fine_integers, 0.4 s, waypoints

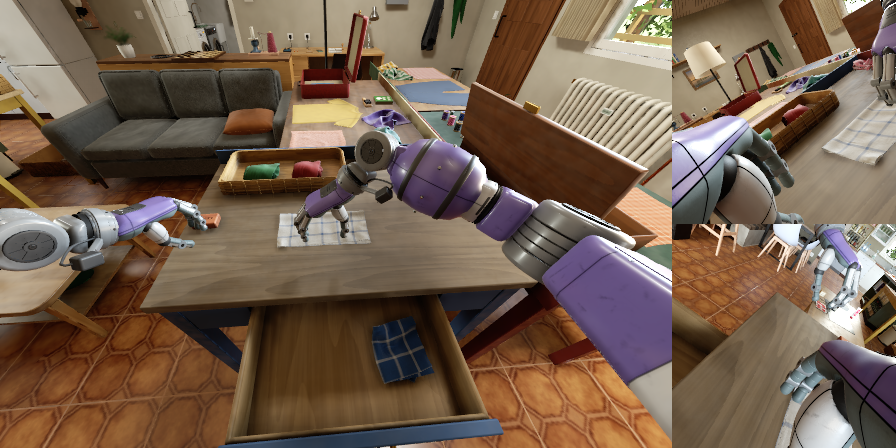R 537 -11 877, -1 0 -100, 0 100 0, 73, tips 15 2 124, 21 91 126, 4 90 125, -12 91 122. L 535 271 907, 25 -27 -93, -85 39 -34, 26, tips 15 -26 124, 21 -67 126, 4 -68 125, -13 -68 122. Base. Head -5 45. Camera 182 -7 1266, 70 -6 -71, -9 -100 0
53700,-1062,87694,-55,-31357,-60,7302,1485,246,12433,2113,9069,12552,402,9026,12513,-1248,9121,12166,53484,27132,90701,-15989,25648,-5628,2615,1454,-2646,12437,2123,-6739,12557,399,-6783,12478,-1268,-6764,12160,0,0,0,-868,7858

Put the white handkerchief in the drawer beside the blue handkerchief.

62692,-841,86762,-265,-31413,38,7295,1491,256,12436,2109,9089,12550,407,9028,12507,-1244,9117,12160,53470,27124,90677,-15988,25654,-5643,2624,1522,-2578,12436,2122,-6735,12559,389,-6840,12506,-1273,-6729,12204,-13,0,0,-874,7886
